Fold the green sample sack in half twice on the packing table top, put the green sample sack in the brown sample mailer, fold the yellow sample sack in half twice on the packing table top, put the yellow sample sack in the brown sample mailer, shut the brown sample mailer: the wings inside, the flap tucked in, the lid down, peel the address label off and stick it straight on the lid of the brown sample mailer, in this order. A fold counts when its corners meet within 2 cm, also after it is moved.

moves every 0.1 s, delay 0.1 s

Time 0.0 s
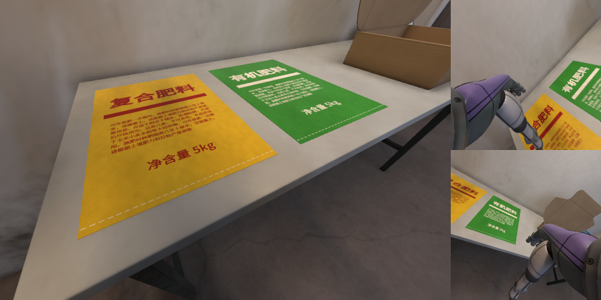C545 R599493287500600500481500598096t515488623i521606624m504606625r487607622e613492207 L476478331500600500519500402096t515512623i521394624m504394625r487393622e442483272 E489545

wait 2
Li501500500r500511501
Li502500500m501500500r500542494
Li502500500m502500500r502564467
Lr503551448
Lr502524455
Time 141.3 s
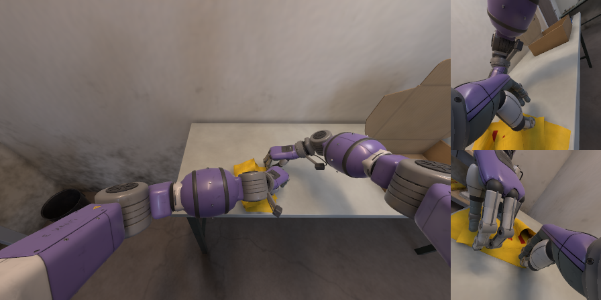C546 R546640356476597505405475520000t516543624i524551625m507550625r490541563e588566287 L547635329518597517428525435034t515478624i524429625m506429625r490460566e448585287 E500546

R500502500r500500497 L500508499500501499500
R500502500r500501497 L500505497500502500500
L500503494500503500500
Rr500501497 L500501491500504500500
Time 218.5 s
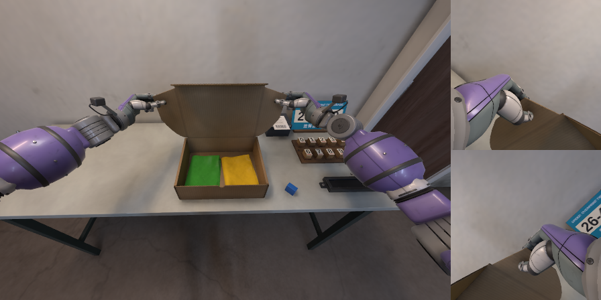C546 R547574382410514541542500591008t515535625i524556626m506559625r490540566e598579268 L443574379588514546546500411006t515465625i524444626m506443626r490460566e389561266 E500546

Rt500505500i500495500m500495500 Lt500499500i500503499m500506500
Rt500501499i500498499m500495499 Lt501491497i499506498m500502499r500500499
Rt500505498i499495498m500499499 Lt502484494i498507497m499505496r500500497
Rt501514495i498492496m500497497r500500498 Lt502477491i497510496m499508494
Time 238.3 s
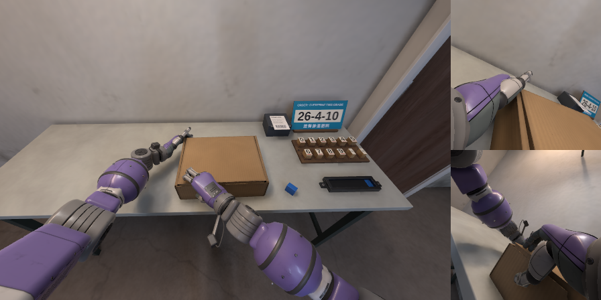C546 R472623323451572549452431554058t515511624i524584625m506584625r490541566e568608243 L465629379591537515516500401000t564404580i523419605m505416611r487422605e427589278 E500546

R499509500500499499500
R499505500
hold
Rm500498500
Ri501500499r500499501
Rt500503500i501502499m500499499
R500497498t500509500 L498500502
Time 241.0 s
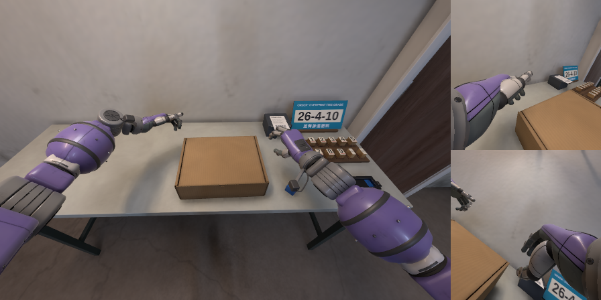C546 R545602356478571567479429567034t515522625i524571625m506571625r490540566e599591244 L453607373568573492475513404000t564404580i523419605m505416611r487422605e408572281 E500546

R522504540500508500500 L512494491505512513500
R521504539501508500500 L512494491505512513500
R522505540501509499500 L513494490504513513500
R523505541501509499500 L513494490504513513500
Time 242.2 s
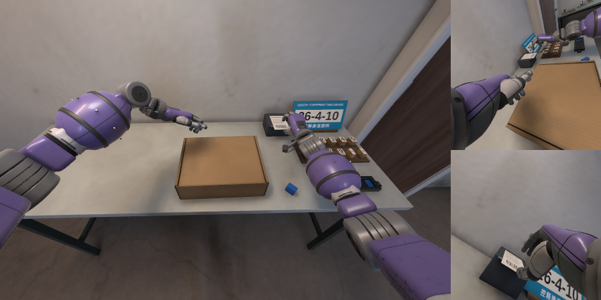C546 R568617400498569572498428569034t515522625i524571625m506571625r490540566e574590275 L466603362514598487428501431000t564404580i523419605m505416611r487422605e409562287 E500546

R500514500 L500500500500500501500
R500506500
R499502500
hold
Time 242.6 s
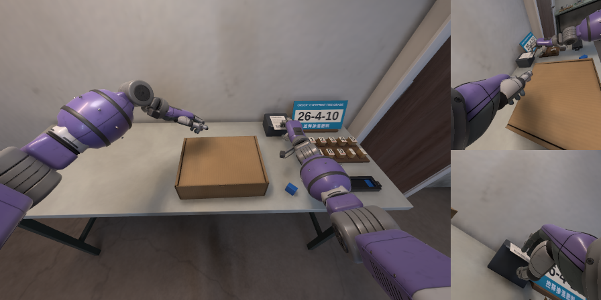C546 R568625400498569572498428569034t515522625i524571625m506571625r490540566e569591277 L466603362512598487427500432000t564404580i523419605m505416611r487422605e409561288 E500546

hold
Lt500501500
Lt508509505i500498506m500499501r500501500
Lt512537524i500489516m501496505r500511496
Lt496567540i500481519m501486511r501525487
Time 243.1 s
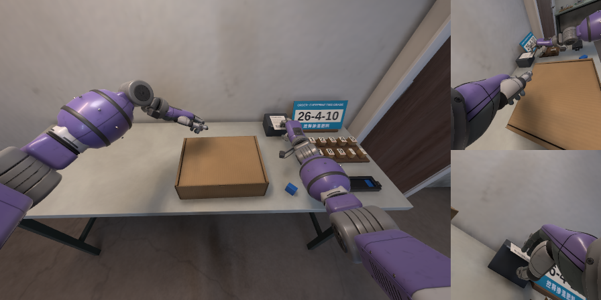C546 R568625400498569572498428569034t515522625i524571625m506571625r490540566e569591277 L466603362512598487427500432000t565406581i523419606m505416611r487422605e409561288 E500546

Lt458588539i501477511m501484511r503533471
Lt443574522i500488503m501485508r503526467
Lt455545505i500497500r502513476
Lt481520497i500501501m501495502r501504489
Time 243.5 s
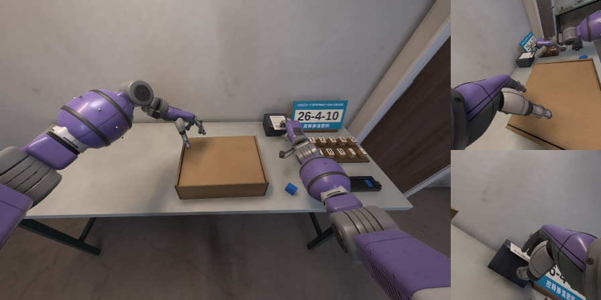C546 R568625400498569572498428569034t515522625i524571625m506571625r490540566e569591277 L466603362512598487427500432081t539492626i524393624m506399624r489456578e409561288 E500546

Lt491507497r500501496
Lt495503499m500499500r500500498
Rt500504500i500498500m500497500 Lt496497501i500505501m500503500
R500500503t500506500i500495500m500495500 Lt499491501i500509501m500505500
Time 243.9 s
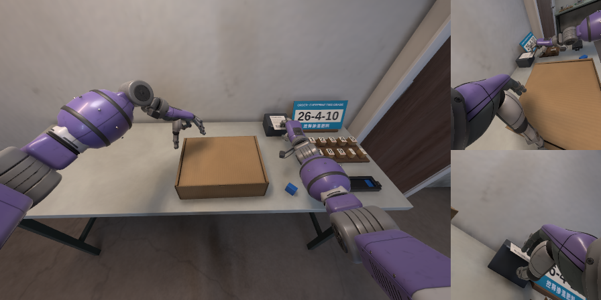C546 R568625400498569572498428569034t515522625i524571625m506571625r490540566e569591277 L466603362512598487427500432096t516511623i524395624m507394626r490460567e409561288 E500546

R500500506t500506500m500495500 Lm500505500
R500499511t500505500i500495500m500495500 Lt500494500i500505500m500505500
R500500514t500505500i500495500m500495500 Lt499495500i500505500m500505500
R500499512t500505500i500495500m500495500 Lt500495500i500505500m500505500
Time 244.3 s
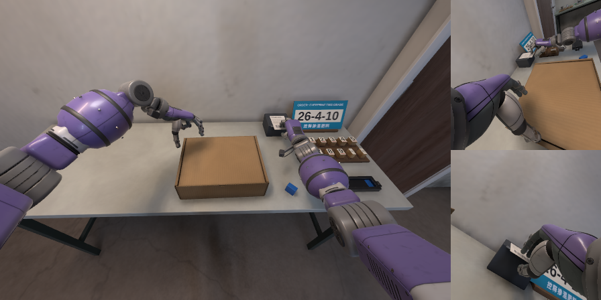C546 R568625403498569572498428569022t515528625i524566625m506566625r490540566e568588281 L466603362512598487427500432086t515502624i524404625m506399625r490460566e409561288 E500546

R500500508t500505500i500495500m500495500 Lt500494500i500505500m500505500
R500500504t500505500i500495500m500495500 Lt500495500i500505500m500505500
Rt500505500i500495500m500495500 Lt500495500i500505500m500505500
Rt500505500i500495500m500495500 Lt500495500i500505500m500505500
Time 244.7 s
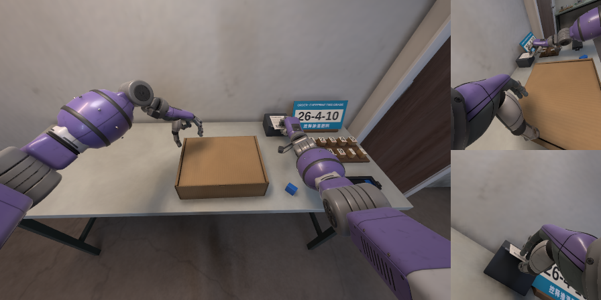C546 R568624407498569572498428569010t515534625i524560625m506560625r490540566e565583287 L466603362512598487427500432073t515496624i524410625m506406625r490460566e409561288 E500546

Rt500505500i500495500m500495500 Lt500495500i500505500m500505500
Rt500500499i500494500m500500499 Lt500495500i500505500m500505500
Rt501509497i499497499m500496498r500500499 Lt500496500i500505500m500505500
R500500501t502517494i498494497m499492496r500500497 Lt500496500i500505500m500505500
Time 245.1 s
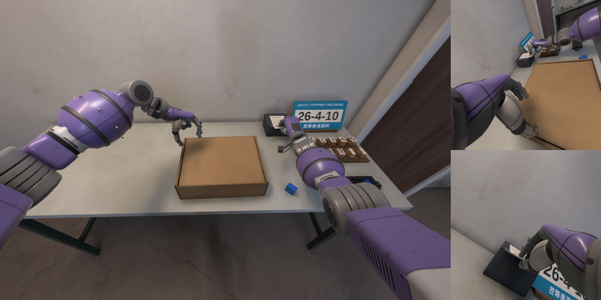C546 R568624407498569572498428569005t515537625i524556626m506557626r490540566e565583287 L466603362512598487427500432061t515491624i524417625m506412625r490460566e409561288 E500546

R500498502t502523491i497490495m499489495 Lt500496500i500505500m500505500
R500495503t502520492r500500497 Lt500496500i500505500m500505500
R500494504t502515494i498488495m500488494r500500497 Lt500496500i500505500m500505500
R500491504t502514494 Lt500496500i500505500m500505500
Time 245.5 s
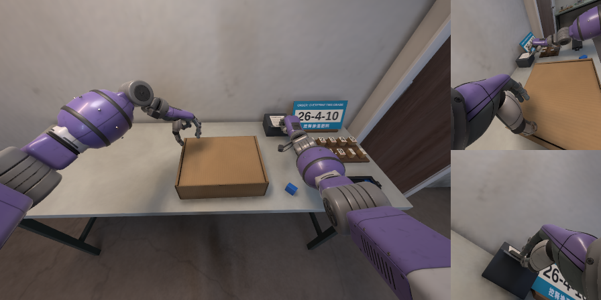C546 R568623407498569572498428569000t515544623i523555625m506555625r490540563e565583287 L466603362512598487427500432050t515486624i524423625m506418625r490460566e409561288 E500546

R500489504m499490495r500500497 Lt500496500i500505500m500505500
R500487505r500501497 Lt500496500i500505500m500505500
R500486505 Lt500496500i500505500m500505500
R500486506 Lt500496500i500505500m500505500
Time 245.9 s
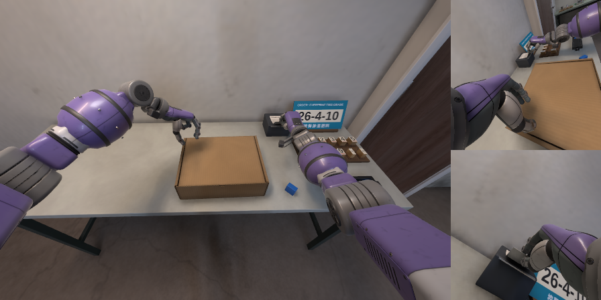C546 R568618409498569572498428569000t515544623i524554625m506554625r490541559e566582287 L466603362512598487427500432040t515481624i524429625m506424625r490460566e409561288 E500546

R500485507r500501498 Lt500496500i500505500m500505500
R500485506 Lt500496500i500505500m500505500
R500485505 Lt500496500i500505500m500505500
R500485506r500501499 Lt500496500i500505500m500505500
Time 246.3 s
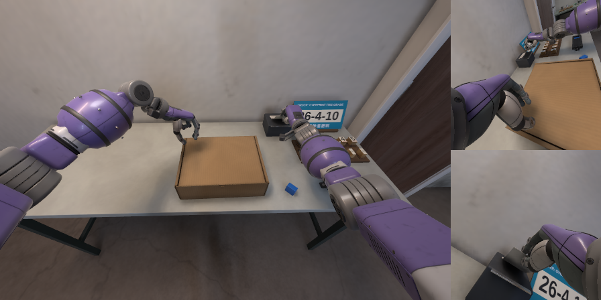C546 R568612412498569572498428569000t515544623i524554625m505554625r490542557e568579289 L466603362512598487427500432029t515477624i524435625m506431625r490460566e409561288 E500546

R500486506 Lt500496500i500505500m500505500
R500487506 Lt500495500i500505500m500505500
R500485506 Lt500495500i500505500m500505500
R500486505 Lt500495500i500506500m500505500
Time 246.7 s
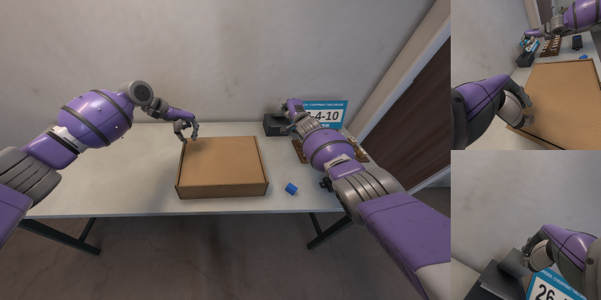C546 R568606414498569572498428569000t515544623i524554625m505554625r490543556e570576290 L466603362512598487427500432018t515472624i524441626m506437626r490460566e409561288 E500546

R500484506 Lt500495500i500506500m500505500
R500482507 Lt500495500i500505500m500506500
R500479509t502513495i497489495m500490495 Lt500495500m500506500
R500482507 Lt500495500m500506500
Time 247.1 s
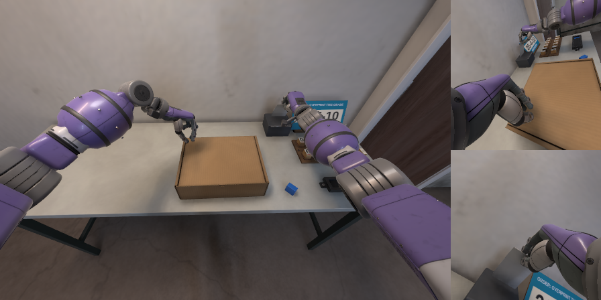C546 R568599417498569572498428569000t515544623i524554625m505554625r490543556e571572292 L466603362512598487427500432005t515466624i524448626m506443626r490460566e409561288 E500546

R499486506 Lt499495500
R500493503 Lt499495500
R500498501 Lt500497500i500501500
R500500500 Lt501494498i499504499m500504498r500500499
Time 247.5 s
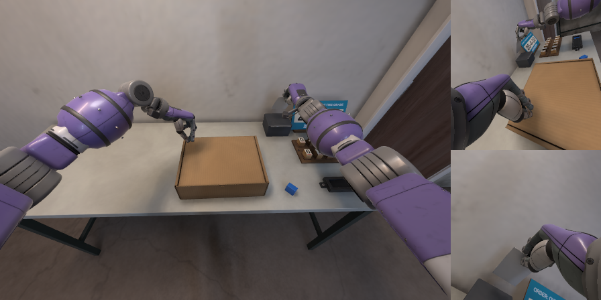C546 R568593419498569572498428569000t515544623i523554625m506554625r490543556e572567295 L466603362512598487427500432000t515460625i524449626m506449626r490460566e409561288 E500546

Lt501488495i498507497m500506496r500500497
Lt502484493i498508496m499508495
Lt501489496i498505498m499505498r500500497
R498501499 Lt500498499i499501499m500501500r500500497
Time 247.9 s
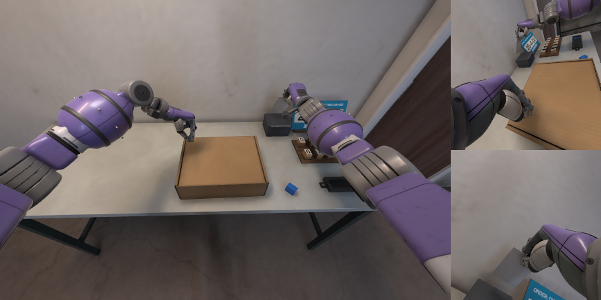C546 R568593419498569572498428569000t515544623i523554625m506554625r490543556e572567295 L466603362512598487427500432000t515457624i524451625m506451624r490459564e409561288 E500546

R493501493 L501501500500501500500m500501500
R485500485501500500500 L501501500501501500500i500502499r500500497
R475500475e513530475 L502501500501501500500r500499498
R467499467502500500500 L501502501501502501500r500499499
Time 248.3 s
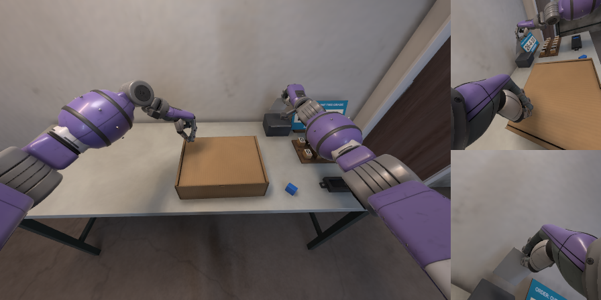C546 R564593416498569572498428569000t515544623i523554625m506554625r490543556e574572291 L466603362512599487426500433000t515459624i523450625m506450625r490459561e410561288 E500546

R462499463502499500500 L502502501501503501500
R462499463502499500500 L502502501501502501500r500500501
R461499463503500500500t501512495 L502502501501502501500
R461499463 L502503501501502501500
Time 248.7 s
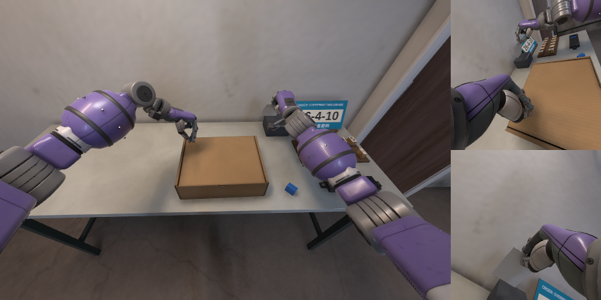C546 R550593401498567574498426567000t515544623i523554625m506554625r490543556e576586279 L467604363510599488424500435000t515459624i524450625m506450625r490459560e411562288 E500546

R461500463502499500500 L502502501501502501500
R461500463502499500500 L502502501501502501500
R461500463502499500500e485520479 L502502501501502501500
R462499464502500499500e484517480 L501502501502502501500
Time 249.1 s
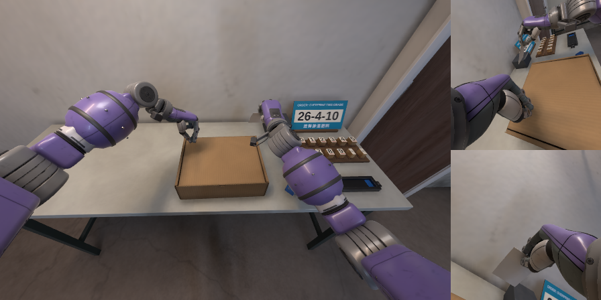C546 R533593385498565576498424565000t515544623i523554625m506554625r490543556e571597269 L468605363508599489422500437000t515459624i524450625m506450625r490459560e412562289 E500546

R460500462502500499500e481517478 L502502501502503501500
R461499463502500500500 L502502501
R461500462502499500500e479514479 L502503501501502501500
R461501463502499500500e487509484 L502502501501502501500
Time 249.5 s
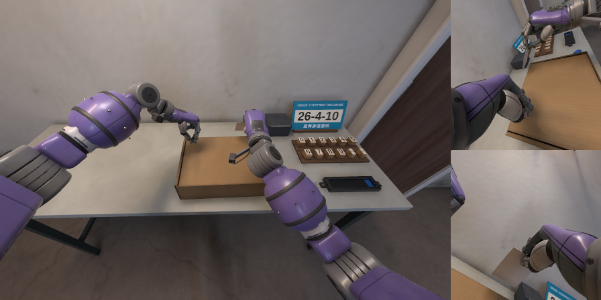C546 R517592370498563578497422563000t515544623i523554625m506554625r490543556e563604260 L469606364507599491420500440000t515459624i524450625m506450625r490459560e413562289 E500546

R465503465502500500500e495505491 L503502501501502501500
R470507469e497504492 L504502502501502500500
R481515476e497505487 L507503501
R490521483e498505484 L510502501
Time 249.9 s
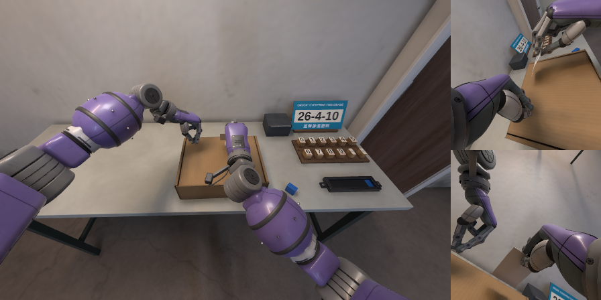C546 R503594355498560580497420560000t515544623i523554625m506554625r490543556e559607254 L470607364505600493418500442000t515459624i524450625m506450625r490459560e414562290 E500546

R497523488 L513504500
R500521492 L514504500500500501500
R501518494 L514504500
R501518494 L515503500
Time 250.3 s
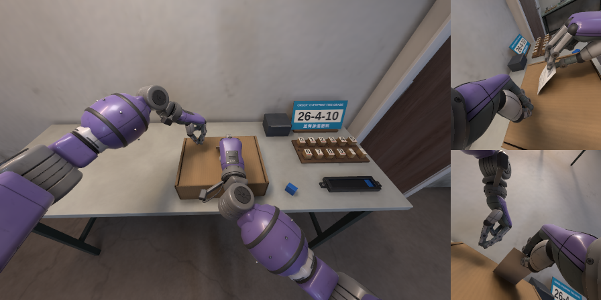C546 R500602349498560580497420560000t515544623i523554625m506554625r490543556e559609248 L474608364505600493418500443000t515459624i524450625m506450625r490459560e417563291 E500546

R500517494 L515503500
R500516494501500500500 L514503500
R500516494t501511496m499490494 L514503500
R501515494 L513503500
